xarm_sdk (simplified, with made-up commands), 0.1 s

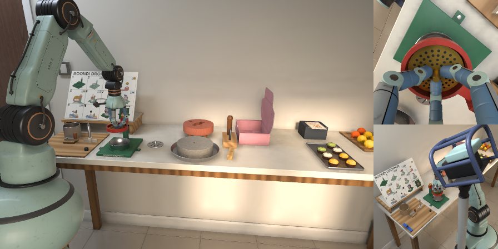R 439 -16 131, 0 0 -100, 97 25 0, 12, tips 0 -14 146, 13 8 146, -11 7 146. Base. Camera -555 -659 525, 91 26 -33, 28 -96 0
arm.set_servo_cartesian([438.6, -16.4, 131.3, -179.8, -0.3, 104.7])
arm.set_gripper_position(75)
arm.move_thumb(0.0, -14.3, 146.3)
arm.move_index(13.0, 8.1, 146.3)
arm.move_middle(-11.2, 6.9, 146.0)
base.move(0.0, 0.0, 0.0)

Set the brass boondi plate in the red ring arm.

arm.set_servo_cartesian([438.5, -16.4, 130.9, -179.8, -0.3, 104.7])
arm.set_gripper_position(172)
arm.move_thumb(0.0, -23.3, 146.3)
arm.move_index(20.0, 11.5, 146.5)
arm.move_middle(-19.0, 11.2, 146.1)
base.move(-0.1, 0.0, 0.0)
